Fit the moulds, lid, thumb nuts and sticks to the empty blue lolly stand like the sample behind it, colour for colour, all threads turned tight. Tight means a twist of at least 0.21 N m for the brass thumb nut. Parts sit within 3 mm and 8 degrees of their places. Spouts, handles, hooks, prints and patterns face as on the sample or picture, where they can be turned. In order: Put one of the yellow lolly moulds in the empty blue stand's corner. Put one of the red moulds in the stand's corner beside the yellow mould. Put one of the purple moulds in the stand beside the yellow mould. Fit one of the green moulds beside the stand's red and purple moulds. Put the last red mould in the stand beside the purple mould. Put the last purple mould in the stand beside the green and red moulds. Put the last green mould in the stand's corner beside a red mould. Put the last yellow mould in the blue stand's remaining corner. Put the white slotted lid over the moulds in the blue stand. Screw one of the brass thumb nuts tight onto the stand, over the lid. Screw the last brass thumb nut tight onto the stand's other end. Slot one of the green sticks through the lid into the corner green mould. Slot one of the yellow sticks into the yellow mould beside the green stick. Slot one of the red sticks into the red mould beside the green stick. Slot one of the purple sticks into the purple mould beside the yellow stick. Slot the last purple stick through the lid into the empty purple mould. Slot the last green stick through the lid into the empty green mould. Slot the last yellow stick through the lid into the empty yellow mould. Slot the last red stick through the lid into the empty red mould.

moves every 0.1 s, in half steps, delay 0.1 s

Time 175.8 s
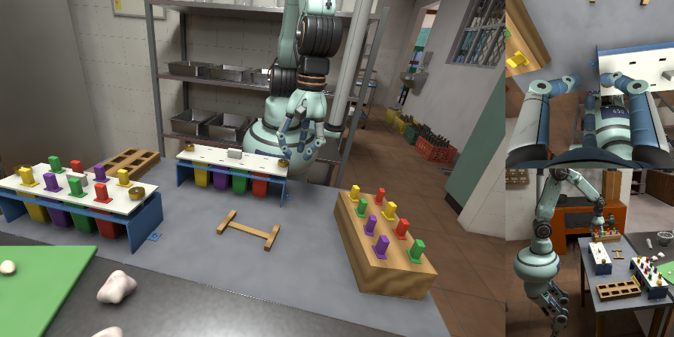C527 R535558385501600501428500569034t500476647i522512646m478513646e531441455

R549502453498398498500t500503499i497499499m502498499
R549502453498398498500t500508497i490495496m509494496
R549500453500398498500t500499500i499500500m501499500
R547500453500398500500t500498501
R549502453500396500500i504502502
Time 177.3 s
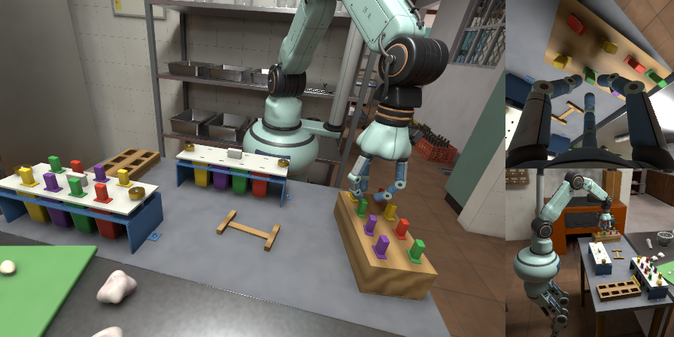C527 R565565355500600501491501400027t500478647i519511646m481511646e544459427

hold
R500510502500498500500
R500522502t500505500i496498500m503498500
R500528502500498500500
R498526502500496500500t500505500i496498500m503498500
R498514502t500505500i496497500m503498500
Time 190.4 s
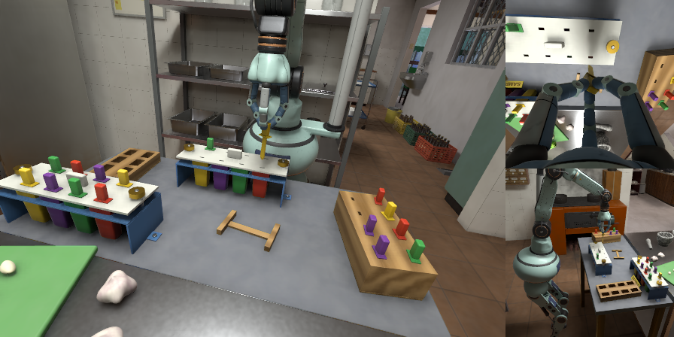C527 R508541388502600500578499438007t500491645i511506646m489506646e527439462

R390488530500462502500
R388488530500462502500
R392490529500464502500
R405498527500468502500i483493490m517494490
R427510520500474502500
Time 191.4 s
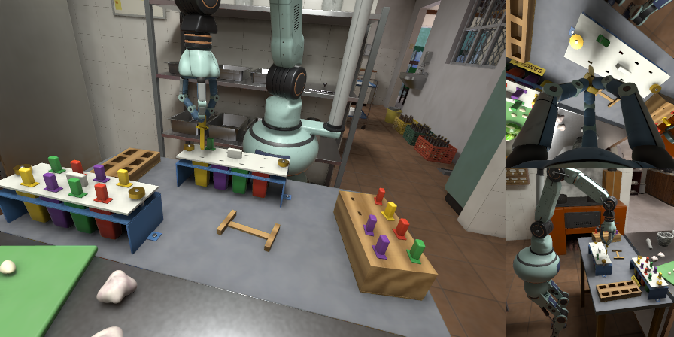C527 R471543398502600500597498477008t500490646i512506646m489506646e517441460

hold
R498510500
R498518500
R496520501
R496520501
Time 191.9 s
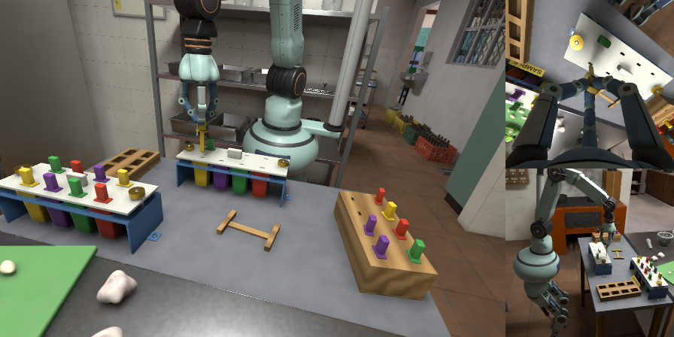C527 R471546398501600500597499477008t500490646i511507646m489506646e517442459

R500522498
R501520496
R501512496
hold
hold
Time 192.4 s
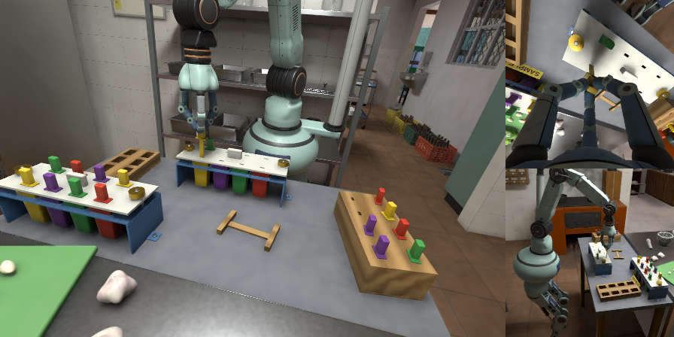C527 R470550398501600501597499477008t500490646i511507646m489506646e515443457

hold
R500512502t500504498m514496493
R500526502
R498544500500498498500
R498556502
R498550502498498500500
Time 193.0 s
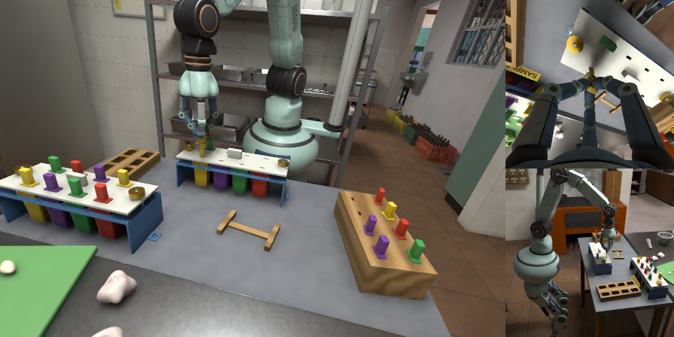C527 R470557398502600500598498478008t500490646i511507646m489506646e512445453

R498534500498498500500t500503498i490497495m511497494
R500520502t500501499i496499498m504499498
R500508500t500499500i501501500m499501500
Rt500497500i503502500m497502500
R500502500t500495500i504502500m496502500
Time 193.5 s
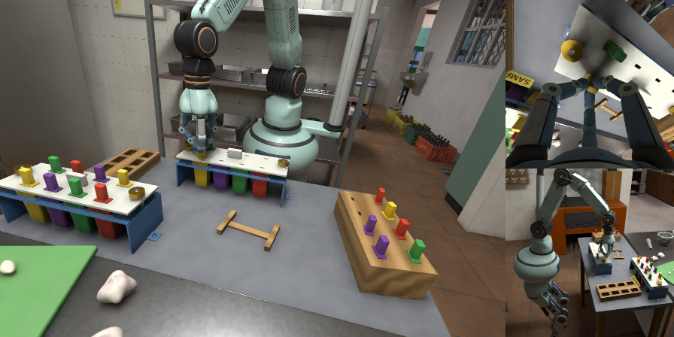C527 R470564398502600500598498479011t500489646i513507646m487507647e511446452

hold
R500500500t500496500i501501500
R500496500t500497501m499501500
R500482500t500497501
R504466499500498500500i501500500
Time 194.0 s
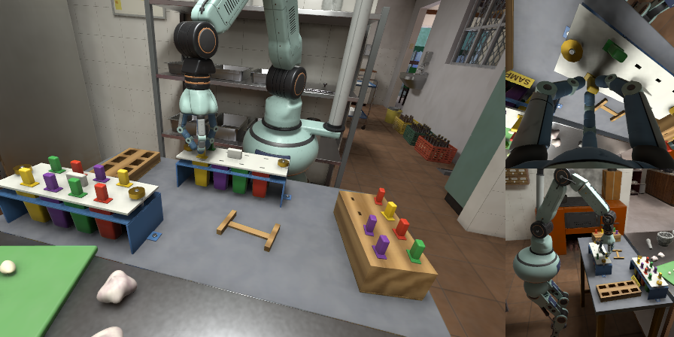C527 R470564398502600500598498479020t500483646i516509646m484509647e511446452

R518452496500492500500
R539450490500486500500t500496500i503502500m497502500
R566472482500476500500
R591494476500466500500
R600504472500462500500
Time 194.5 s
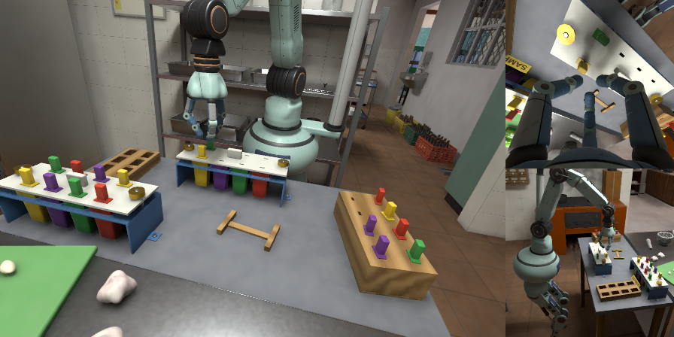C527 R478554396502600500599498490026t500479646i518510646m482510646e517442457

R602504472500462500500
R602504472500462498500
R601504474500462498500
R601506474498462498500
R603506474498462498500
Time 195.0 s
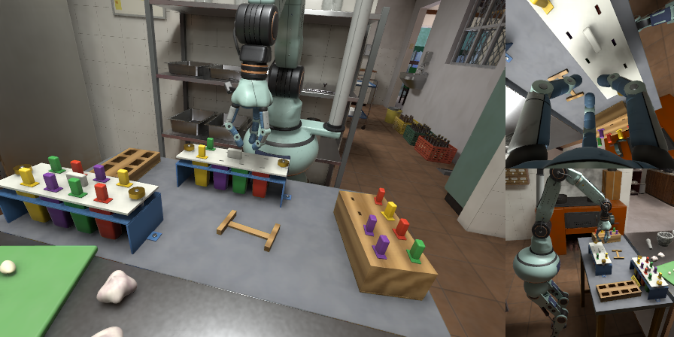C527 R508555388501600500596499529028t500478646i519511646m481511647e525441456

R600506472500462498500
R600504472500462498500
R602504472500462498500
R603504474500462498500
R603506474500462500500
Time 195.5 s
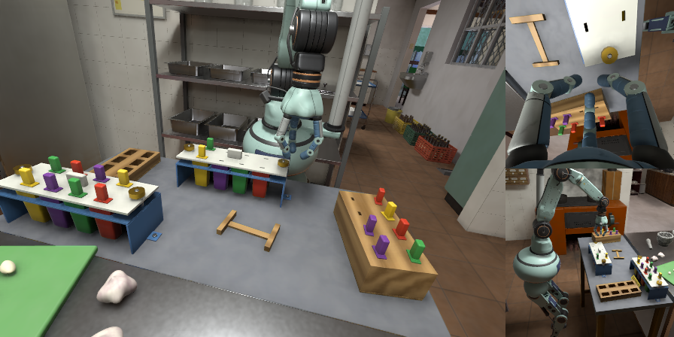C527 R535556380501600500580499560028t500478646i519511646m481511647e532443450

R600506472498462500500
R600504472498462498500
R601504474500462498500
R601504474500462498500
R598506473500464498500
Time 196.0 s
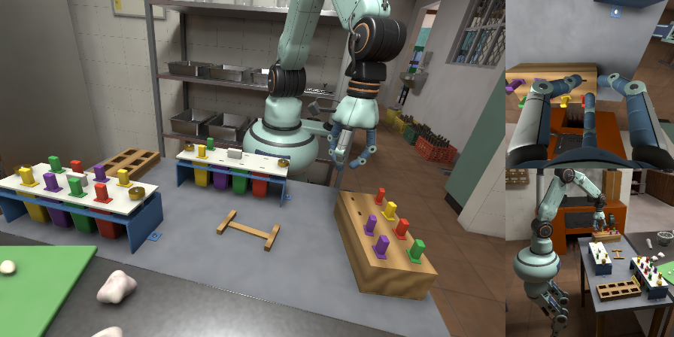C527 R563557373500600501553499585028t500478646i519511646m481511647e542448442

R589514475500468498500
R571522480500474498500
R545530488500484498500
R520534496500492498500
R504522499
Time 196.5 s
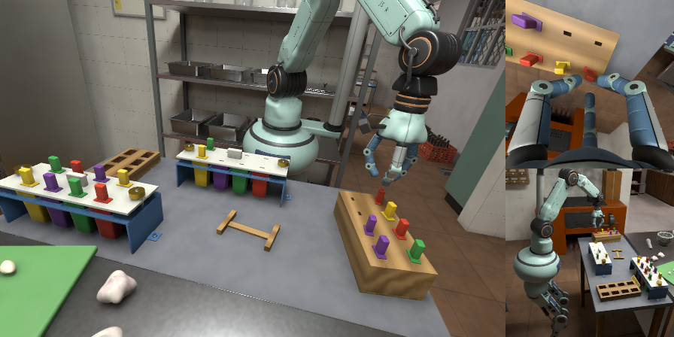C527 R581563368501600501532499595028t500478646i519511646m481511647e550455434

hold
hold
R500512498
R500524498t500505500i497498500m504498500
R500528498500498502500
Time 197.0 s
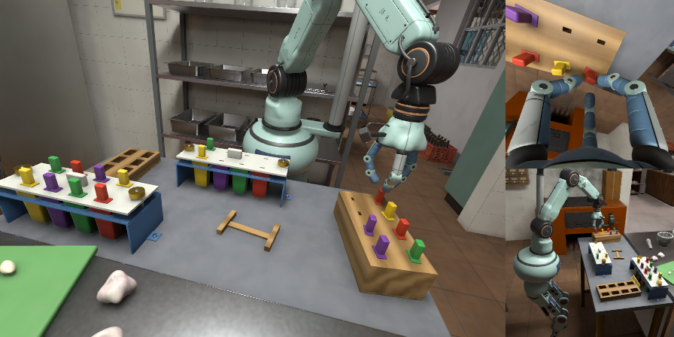C527 R581566367501600501531499595028t500478646i519511646m481511647e550456432

R500524500t500505500i497498500m504498500
R500514500t500505500i497498500m504497500
Rt500505500i497498500m504497500
Rt500505500i497498500m504497500
Rt500505500i496498500m505498500
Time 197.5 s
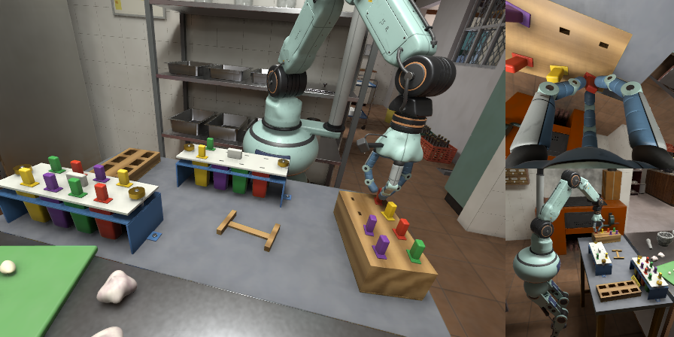C527 R581571367501600501530499595014t500486646i514508646m487507647e551457431

Rt500503500i496498500m501500500
Rt500502498i497498498m505498497
Rt500507496i491495494m511493493
Rt500511493i485492490m517490489
R500498500t500511494i485492491
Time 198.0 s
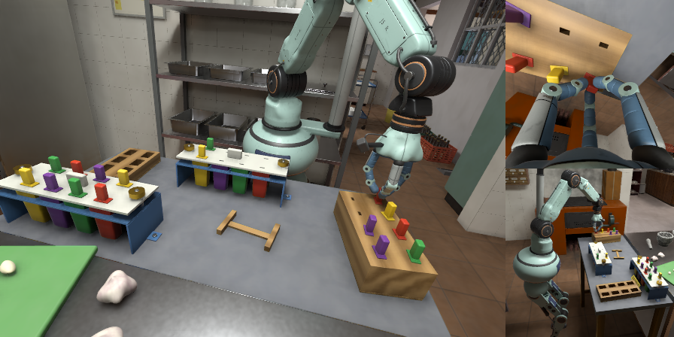C527 R581570367501600501531499595009t500489646i512507646m489506646e551457431

R500484500
R500462500
R500434500
R496412501500502500500i485493492
R479412509500508500500
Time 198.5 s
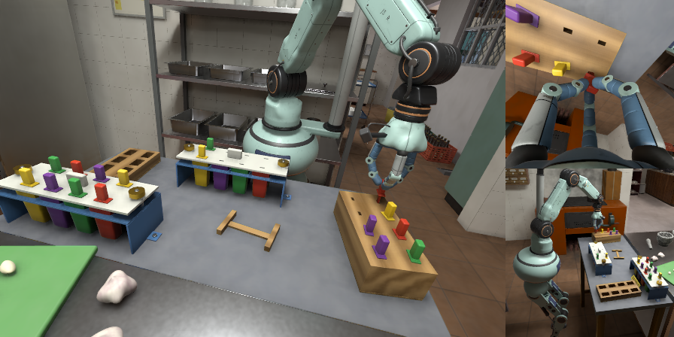C527 R581563367501600501531499595008t500490645i512506645m489506646e550454434

R461430519502518500500
R440454527502528500500
R423478533502534500500
R415488535500538500500
R416490537500538502500
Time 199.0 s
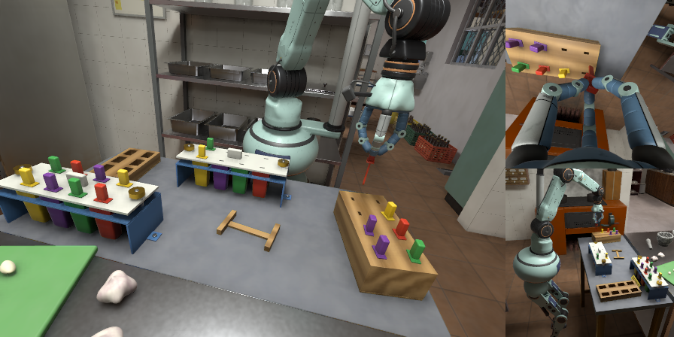C527 R567546374502600501551499586008t500490645i512506645m489505646e539444449

R416490537502538502500
R416492537502538502500
R418492536500536500500
R416490537500538500500
R416490537502538502500
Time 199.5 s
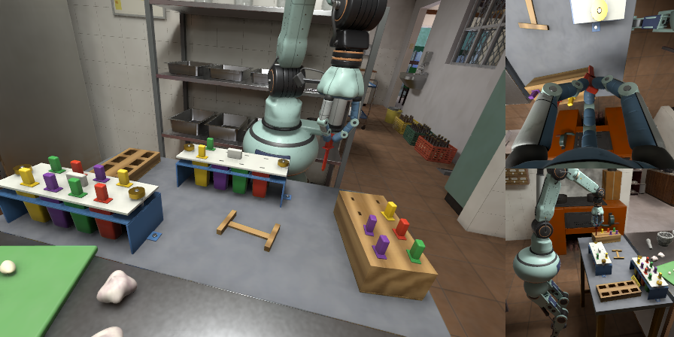C527 R544544384502600500578498562008t500490645i512506645m489505646e532439461

R417490534502538502500i485494492
R416490537502538502500
R416490537500538502500
R416490537500536502500
R416490537502536502500
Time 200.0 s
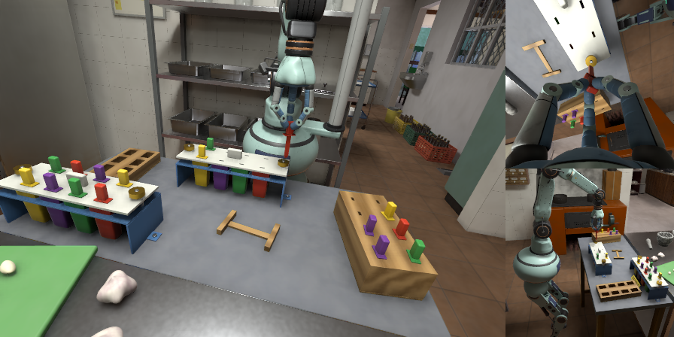C527 R521541394502600500595498530008t500490645i512506645m489505646e529437471

R418490536502538502500
R418492536502538502500
R416492537502538502500
R415492535500538502500
R425498531500532502500i485495491m517493490
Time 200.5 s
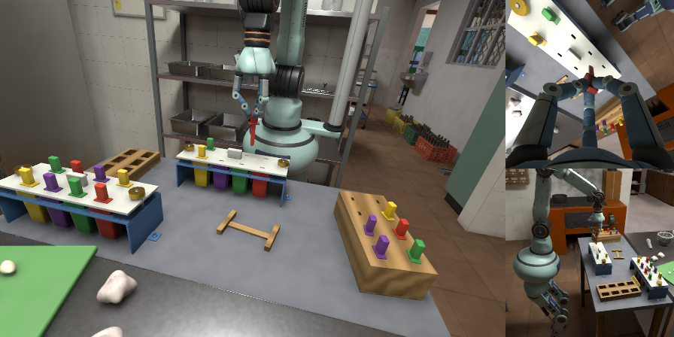C527 R499539404503600501600497495008t500490645i512506645m489505646e529436475

R438510528502528502500
R463524516502516502500
R483532506500506502500
R496522501
R500508500
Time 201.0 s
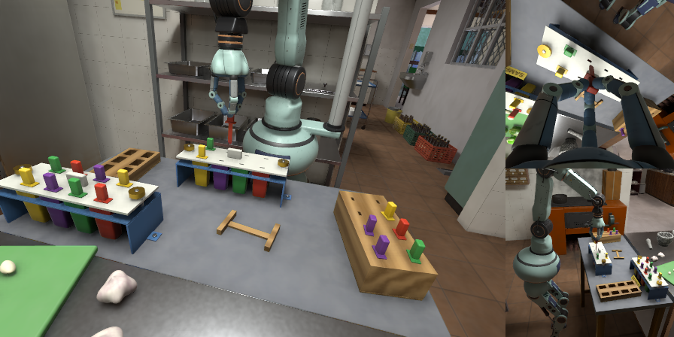C527 R488543409502600501598498478007t500490645i512507645m489506646e527437472

hold
hold
R498508500
R496516501
R496518501
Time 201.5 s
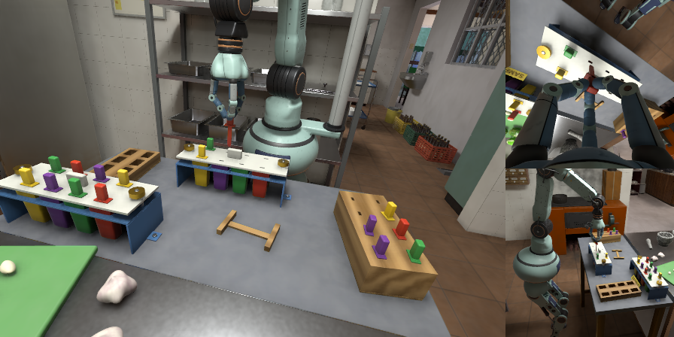C527 R487545409502600501598498478007t500490645i512507645m489506646e526437471

R496518501
R500520498
R502518498
R502512498
hold
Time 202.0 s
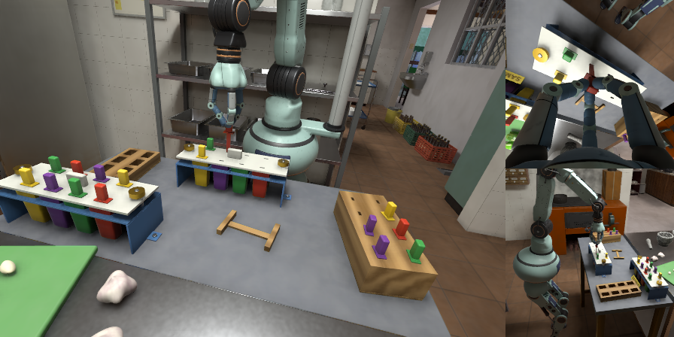C527 R487549409502600501598498478007t500491645i512507645m489506646e525438469

hold
hold
R500512500
R500526502498502500500
R500544502
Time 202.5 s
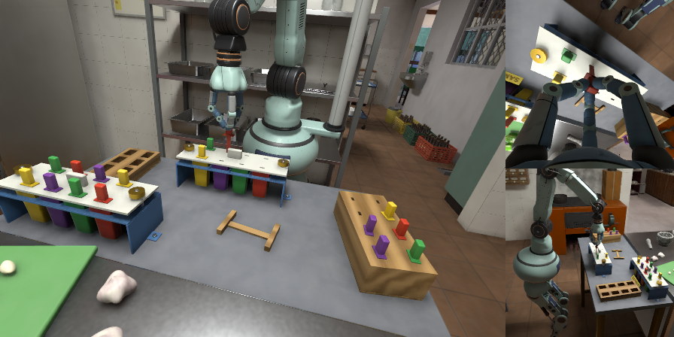C527 R487552409502600501598498478007t500491645i512507645m489506646e525438468

R501554504496500501500
R501550504
R499536504t500507497i488496494m513494493
R498518502498500500500t500502499i496499498m505498498
R500508500t500499500i501500500m499501500
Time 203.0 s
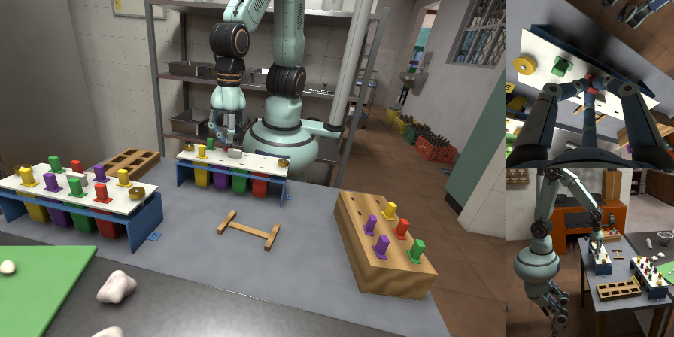C527 R487563410502600498598498478008t500490645i512507645m489506646e521440463

Rt500497500i503501500m497502500
Rt500496500i503502500m497502500
R500500500
Rt500496500m498501500
R500498500t500496501
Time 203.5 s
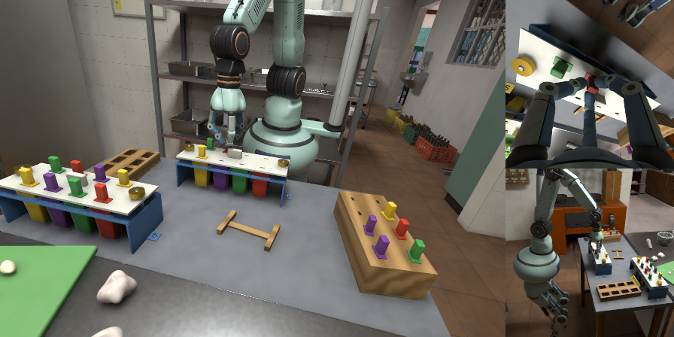C527 R487564410501600498598498478016t500486646i515509645m485508646e521440463

R500484500i500500501m499501500
R502468500t500498501m499501500
R512454491500494500500i500500501
R524452478500486502500t500496500i503502500m497502500
R541468463500476502500t500496500i503502500
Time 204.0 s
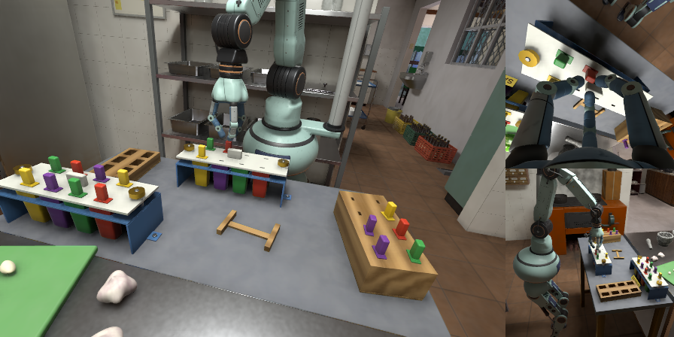C527 R489556409501600498598499481020t500482647i516509646m484509646e523438466

R556490449500468500500
R563502441502464500500
R563504441500464500500
R565506443500464500500
R565506443500464498500
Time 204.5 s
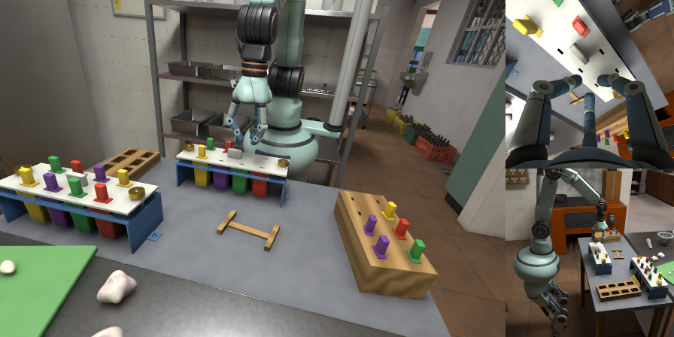C527 R506554393500600499599500515027t500478647i519511646m481511646e525440461

R563506443500464498500
R563504441500464500500
R565504441498462500500
R565504443500462498500
R562504446500464498500
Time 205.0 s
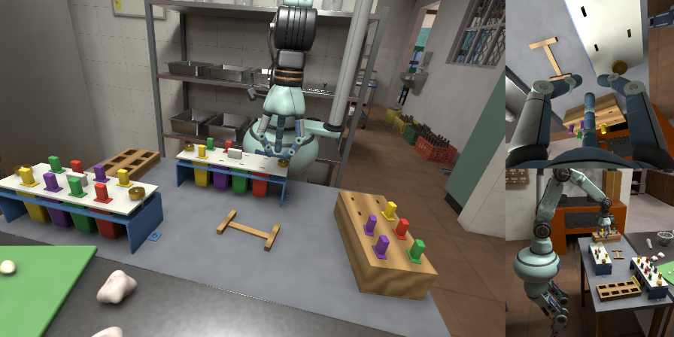C527 R523556377501600500588500548027t500478647i519511646m481511646e528444449

R563506443500464500500
R563506443500464500500
R563504441498464498500
R563504441498464498500
R563504443500464500500
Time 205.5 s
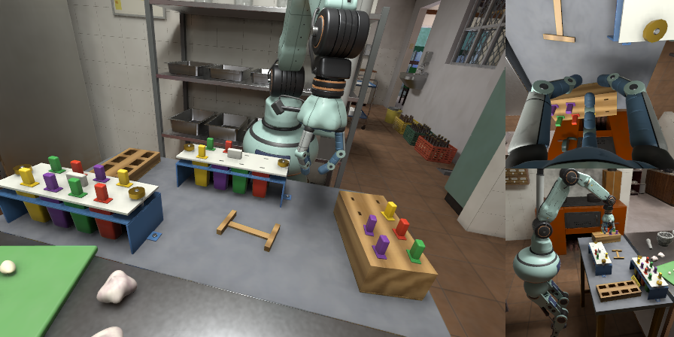C527 R540557361501600500567500575027t500478647i519511646m481511646e533451437

R563506443500464500500
R565506443500464498500
R563504443500464498500
R562506444500464500500
R556514449500468500500
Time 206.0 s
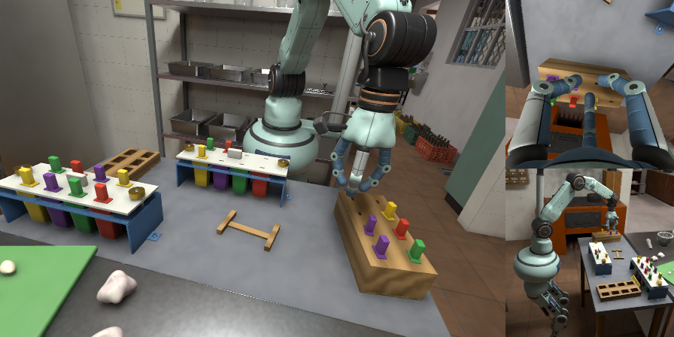C527 R555558347501600501541499591027t500478647i519511646m481511646e539459426

R546524459498474498500
R529530475498484498500
R512532489
R502522498500498500500
hold
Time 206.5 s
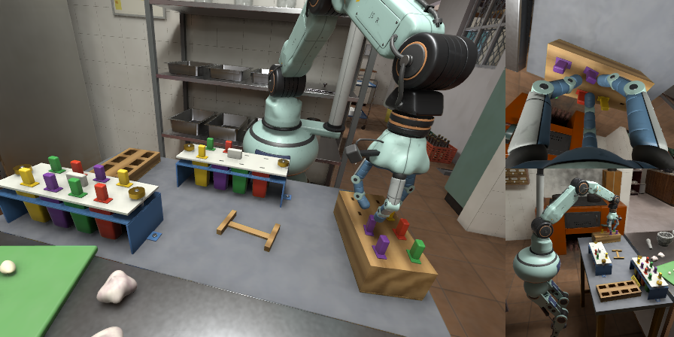C527 R564565340501600501525499597027t500478647i519511646m481511646e545469417

hold
hold
R500510500
R500520500t500505500i496498500m504498500
R500526500500502500500
R500524500t500505500i496497500m504498500
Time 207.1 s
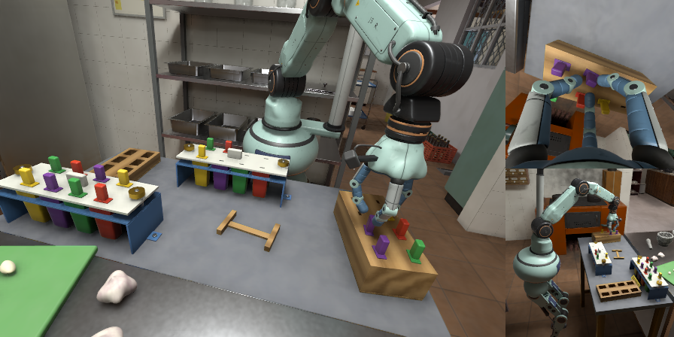C527 R564568340501600501525499597023t500481647i517510647m483510646e545470417

R500514500t500505500i496497500m504498500
Rt500505500i496497500m504498500
Rt500505500i496498500m504498500
Rt500505500i495498500m504497500
Rt500502499i496498498m503498498
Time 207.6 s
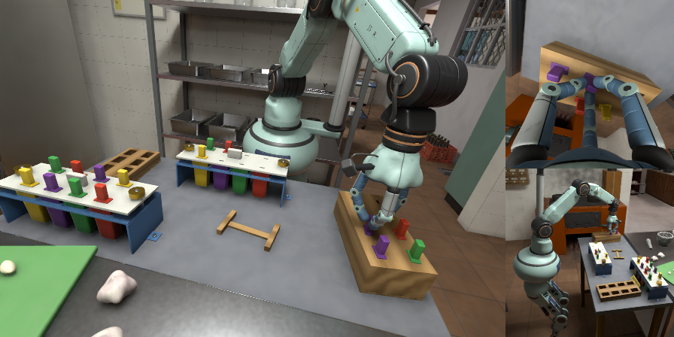C527 R564570340501600501526499597012t500488647i513507647m487508647e545471416

Rt500506496i490494494m510494494
Rt500511493i485491490m516492490
Rt500512493i484491490m517492490
R500498500
R500484500
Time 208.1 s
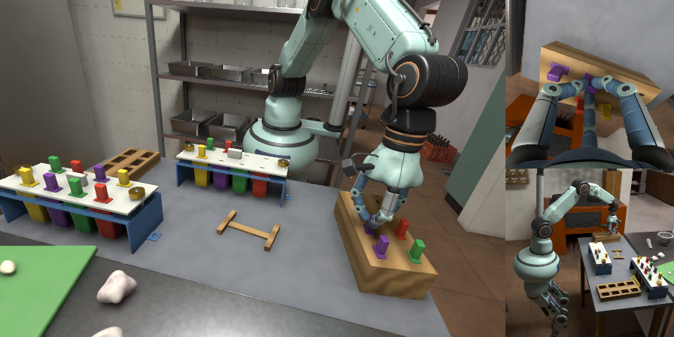C527 R564570340501600501526499597008t500490645i511506646m488506646e545471416

R500466500t500510495
R500438500
R498420502
R488414509500506500500
R473424518500516500500
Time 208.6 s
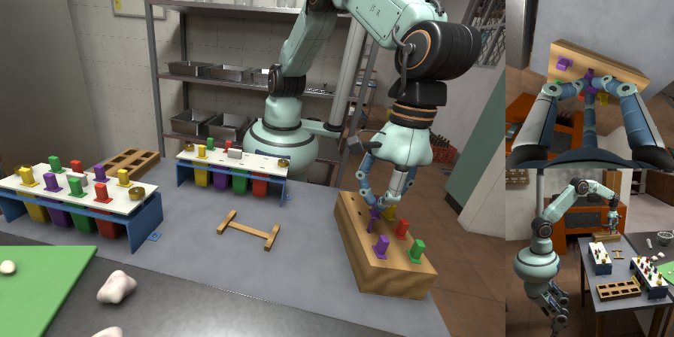C527 R564558340501600501526499597008t500490645i511505646m489506646e545467420

R455452530500524500500i484493491
R441474539502532500500
R434488545502536500500
R434490545502536500500
R434490545500536502500
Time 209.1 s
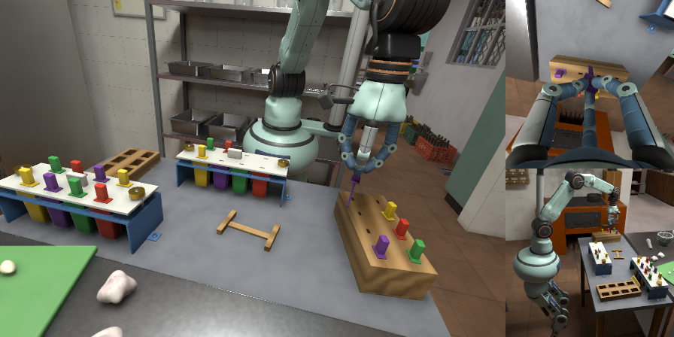C527 R551546348501600500548499588008t500490645i511505646m489506646e538456430

R434492545500536502500i483494490
R434492543500536500500
R434490543502536500500
R434490543502536500500
R436490545502536502500
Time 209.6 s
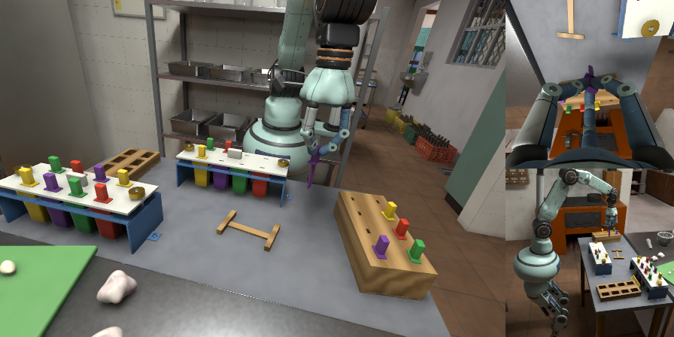C527 R534544361501600500575499567008t500490645i511506646m489506646e531448441

R436490545502536502500
R434490545500536500500
R434492545500536500500
R436492543502536502500
R434490543502536502500
